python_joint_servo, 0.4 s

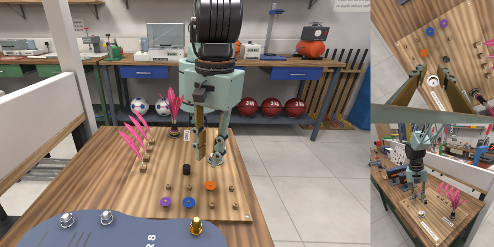R joints 1 53 84 0 45 35, 928 -18 76, -1 0 -100, -60 -80 0, 38. Torso joints 167. Camera 1383 -77 411, -89 -1 -46, -2 100 0
arm.servo_j([0.021, 0.918, 1.458, 0.004, 0.778, 0.619])
arm.gripper.move(0.038)
torso.move(0.167)

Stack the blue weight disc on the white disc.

arm.servo_j([0.062, 1.053, 1.159, 0.001, 0.927, 0.581])
